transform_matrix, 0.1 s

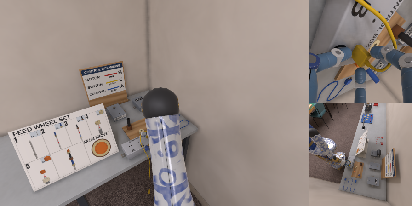R 560 -219 851, 68 -1 -73, 73 0 68, 33, tips 0 -23 145, 22 13 147, -22 12 147. Base. Head -33 35. Camera 13 103 1527, 69 -45 -57, -55 -83 0
matrix: 0.006 0.731 0.682 0.560 1.000 0.000 -0.009 -0.219 -0.007 0.682 -0.731 0.851; gripper: 0.033; thumb: 0.000 -0.023 0.145; index: 0.022 0.013 0.147; middle: -0.022 0.012 0.147
base: 0.000 0.000 0.000
head: -0.584 0.604

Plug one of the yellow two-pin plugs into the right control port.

matrix: 0.008 0.737 0.676 0.558 1.000 -0.002 -0.009 -0.219 -0.005 0.676 -0.737 0.845; gripper: 0.049; thumb: 0.000 -0.046 0.151; middle: -0.022 0.013 0.147
